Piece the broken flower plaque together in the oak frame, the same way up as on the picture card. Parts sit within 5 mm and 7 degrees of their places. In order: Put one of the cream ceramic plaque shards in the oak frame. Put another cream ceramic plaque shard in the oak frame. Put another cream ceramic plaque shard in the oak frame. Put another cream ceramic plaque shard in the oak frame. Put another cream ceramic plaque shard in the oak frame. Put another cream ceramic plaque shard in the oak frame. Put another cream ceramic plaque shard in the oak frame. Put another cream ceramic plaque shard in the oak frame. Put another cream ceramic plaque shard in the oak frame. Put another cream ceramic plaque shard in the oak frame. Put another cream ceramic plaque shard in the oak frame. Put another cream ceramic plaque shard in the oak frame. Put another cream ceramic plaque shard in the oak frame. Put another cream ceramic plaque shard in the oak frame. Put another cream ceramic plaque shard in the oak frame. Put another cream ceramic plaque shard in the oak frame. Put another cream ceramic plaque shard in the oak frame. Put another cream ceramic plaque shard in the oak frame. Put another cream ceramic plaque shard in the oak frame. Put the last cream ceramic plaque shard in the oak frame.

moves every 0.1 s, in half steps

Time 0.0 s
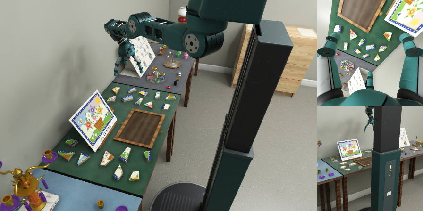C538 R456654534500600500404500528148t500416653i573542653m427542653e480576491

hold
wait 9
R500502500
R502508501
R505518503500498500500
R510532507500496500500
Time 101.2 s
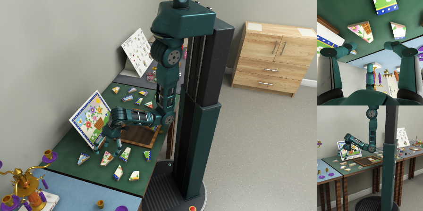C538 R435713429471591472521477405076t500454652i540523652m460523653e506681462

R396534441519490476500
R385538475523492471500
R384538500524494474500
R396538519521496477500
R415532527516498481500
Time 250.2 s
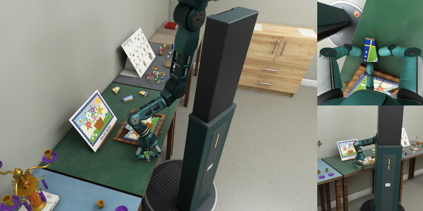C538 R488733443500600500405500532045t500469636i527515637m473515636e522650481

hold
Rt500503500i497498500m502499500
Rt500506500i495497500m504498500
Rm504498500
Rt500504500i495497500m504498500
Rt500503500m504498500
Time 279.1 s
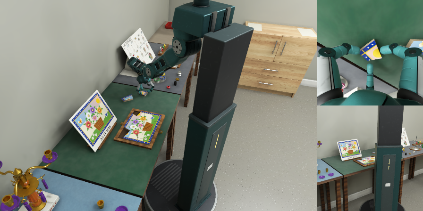C538 R475730587500600500400500506053t500465639i530518640m470517640e495656536

R500518500
R500512500
hold
hold
hold
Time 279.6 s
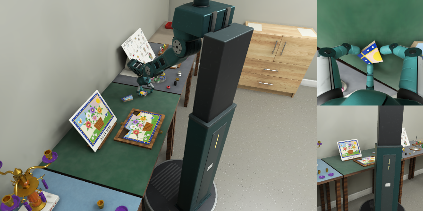C538 R475733587500600500400500506053t500465639i530518640m470517640e495655537

Rt500506497i496498496m504498496
hold
Ri496498497
Rt500498500i499500500m501500500
Rt500499500i497498500m503498500
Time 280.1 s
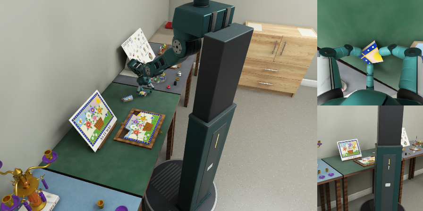C538 R475733587500600500400500506045t500470637i527516637m473515637e495655537

hold
Rt500504498i496497497m504498497
Rm504498497
Ri496498497
Rt500504498i496497498m505497497
Rt500505498i495497498m506496497
Ri494497497
Rt500506497i493496497m508496496
R500488500
R500470500t500507496i492496496m509495495
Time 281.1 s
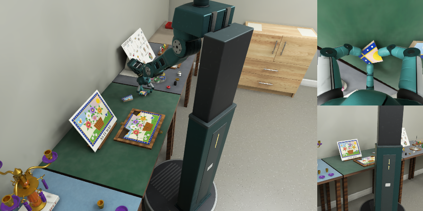C538 R475732587500600500400500506043t500469637i525514636m474515636e495655537

R498458495500496500500
R496462485500488500500t500508496i492496496m511494494
R494472463500472500500
R489482436500450500500t500510495i491495495m512493493
R486488417500432500500
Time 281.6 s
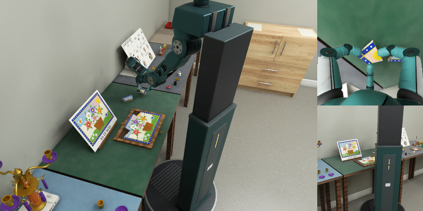C538 R474724578500600500402499480043t500469637i524514636m474515636e498664526

R485490410500424500500
R485494410500422500500
R483496409500422500500
R483500409500422500500
R483502409500422500500i492496496m512492493
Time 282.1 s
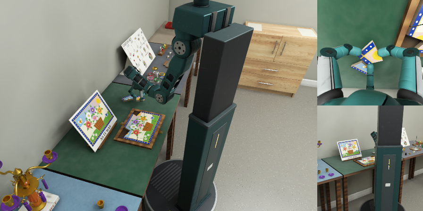C538 R470723554500600500437500422043t500469637i524514636m474515636e509677503

R484504407500422500500
R484506407500422500500
R486510412500428500500
R487512424497436501500
R490510439497448501500m512492493
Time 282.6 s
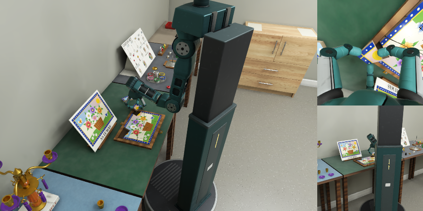C538 R466725533500600500495500400043t500469637i524514636m474515636e523681490

R494508459499464502500i492496497m512491493
R496506478499480502500i492496497m512491493
Rt500510494i493496497m512491493
Rm512491493
Rm512491493
